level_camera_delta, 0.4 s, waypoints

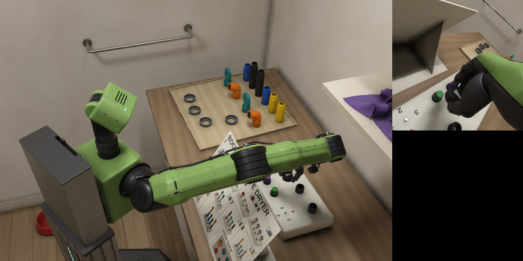R 291 1012 900, -4 100 0, -69 -3 72, 26, tips 16 26 124, 24 67 125, 7 67 125, -10 43 56. Base. Camera 1187, -1 67 75, 100 2 0

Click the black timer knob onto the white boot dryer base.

R500500501500500500485t501513497i499493498m500493498r500500500 B500500447
